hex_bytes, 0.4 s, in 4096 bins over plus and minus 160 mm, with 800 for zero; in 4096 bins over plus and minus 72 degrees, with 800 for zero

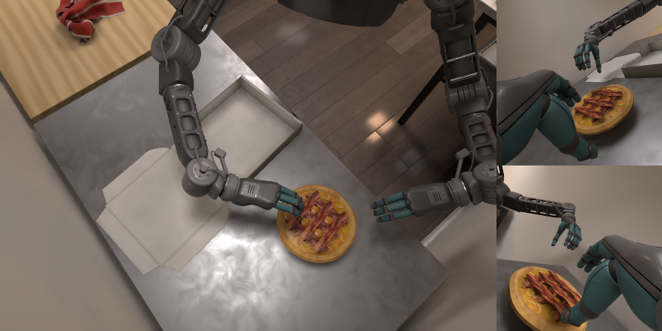R 89 825 245, 58 81 -14, 78 -59 -19, 75, tips 15 2 124, 21 91 126, 4 92 125, -12 92 122. L 350 825 241, -44 90 -1, 87 42 26, 75, tips 15 -2 124, 21 -92 125, 4 -92 125, -12 -93 122. Base. Camera 1782, 0 92 39, 100 0 0

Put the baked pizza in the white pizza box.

8007A387D8008008003A180080080080080080080080080080080080073567697B894886991378800800800800800800800800800800800800800800800
